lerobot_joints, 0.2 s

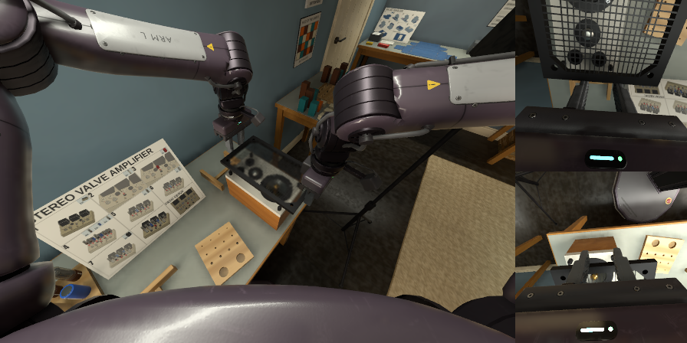R joints 133 40 -118 129 -72 26 126, 362 -148 1107, -2 -2 -100, -77 64 0, 36. L joints 126 9 -129 83 -64 38 30, 546 71 1110, 1 2 -100, -77 64 1, 36. Torso joints 804. Base. Head 0 52. Camera 130 -2 1508, 61 0 -79, 0 -100 0
{"right_j1.pos": 132.9, "right_j2.pos": 39.5, "right_j3.pos": -118.1, "right_j4.pos": 129.4, "right_j5.pos": -71.7, "right_j6.pos": 26.3, "right_j7.pos": 125.6, "right_grip.pos": 33, "left_j1.pos": 125.6, "left_j2.pos": 9.1, "left_j3.pos": -128.9, "left_j4.pos": 82.6, "left_j5.pos": -63.6, "left_j6.pos": 37.7, "left_j7.pos": 30.3, "left_grip.pos": 33, "t1.pos": 804.4, "forward.pos": 0.0, "left.pos": 0.0, "turn_left.pos": 0.0, "pan.pos": 0.0, "tilt.pos": 51.9}

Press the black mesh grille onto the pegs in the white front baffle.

{"right_j1.pos": 128.1, "right_j2.pos": 36.4, "right_j3.pos": -120.3, "right_j4.pos": 123.6, "right_j5.pos": -68.2, "right_j6.pos": 21.8, "right_j7.pos": 123.3, "right_grip.pos": 32, "left_j1.pos": 119.9, "left_j2.pos": 7.9, "left_j3.pos": -128.6, "left_j4.pos": 76.3, "left_j5.pos": -63.7, "left_j6.pos": 36.5, "left_j7.pos": 26.6, "left_grip.pos": 33, "t1.pos": 804.3, "forward.pos": 0.1, "left.pos": 0.0, "turn_left.pos": 0.0, "pan.pos": -0.2, "tilt.pos": 51.8}
